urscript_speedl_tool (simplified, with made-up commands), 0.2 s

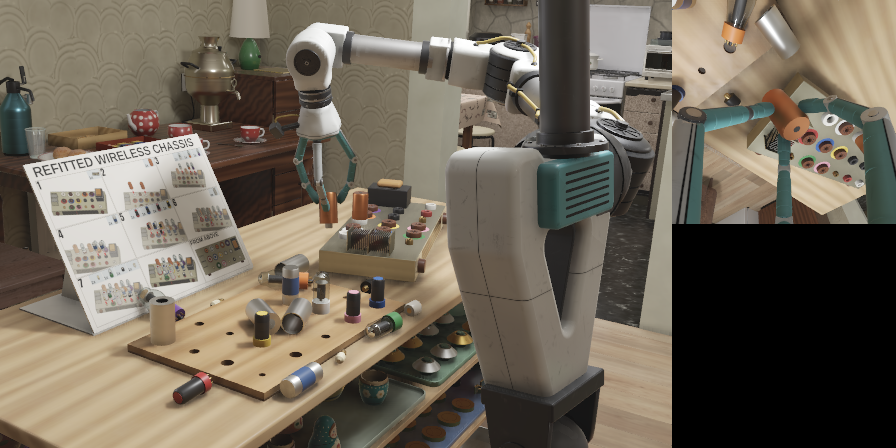R -4 381 1479, 13 96 24, 12 -26 96, 32, tips 0 -19 198, 21 12 199, -21 12 199. Base. Camera 548, 1 28 96, 100 -3 0

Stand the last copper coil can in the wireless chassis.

speedl(in_tool([-0.033, 0.251, 0.094, -0.62, 0.13, 0.20]), a=5)
rq_move(230)
set_thumb([0.000, 0.000, 0.000])
set_index([0.000, 0.000, 0.000])
set_middle([0.000, 0.000, 0.000])
set_base([0.000, 0.000, 0.00])
